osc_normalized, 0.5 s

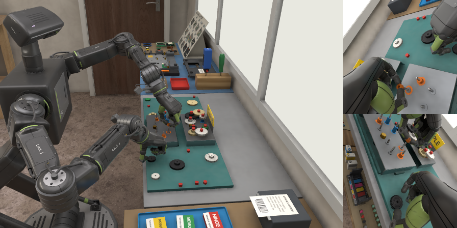R 433 -182 23, 0 0 -100, 76 64 1, 23, tips 16 21 106, 17 73 108, 7 43 74, -10 41 66, -22 39 59. L 512 -39 68, 0 0 -100, -77 64 0, 2, tips 17 -34 106, 18 -57 108, 7 -45 63, -10 -43 56, -22 -42 51. Base. Camera 401 -1081 715, 10 87 -49, 99 -10 2

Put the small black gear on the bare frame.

[-0.002, 0.002, -0.073, 0.000, 0.000, 0.000, 0.53, 0.000, 0.000, 0.000, 0.000, 0.000, 0.000, 0.000, 0.000, 0.000, 0.000, 0.000, 0.000, 0.000, 0.000, 0.000, -0.009, -0.003, -0.045, 0.000, 0.000, 0.000, 1.00, 0.000, 0.000, 0.000, 0.000, 0.000, 0.000, 0.000, 0.000, 0.000, 0.000, 0.000, 0.000, 0.000, 0.000, 0.000, 0.000, 0.000, 0.000]
